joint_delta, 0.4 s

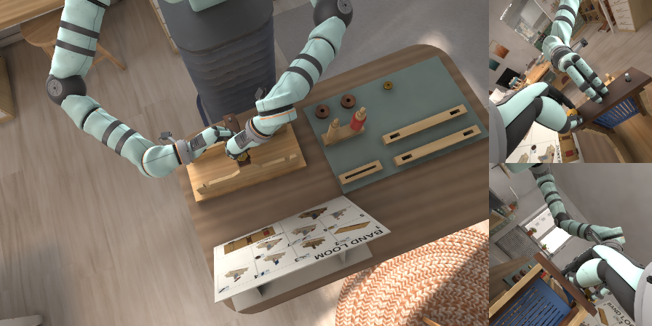R joints 42 53 -55 84 -40 63 61, 441 -109 226, 0 72 -69, -1 69 72, 0, tips 11 45 101, 19 45 106, 2 49 109. L joints 69 13 -50 64 101 -78 -11, 499 -98 238, 0 -1 -100, -9 100 -1, 7, tips 14 -27 104, 13 -56 105, 5 -38 53. Torso joints 364. Base. Camera 822 -115 1117, -32 2 -95, 36 93 -10

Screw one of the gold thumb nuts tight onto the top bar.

R502492491486493502499500t503496502i498492497m501488495 L508488509466525482450493t502460475i507541474m500500500 B500500500
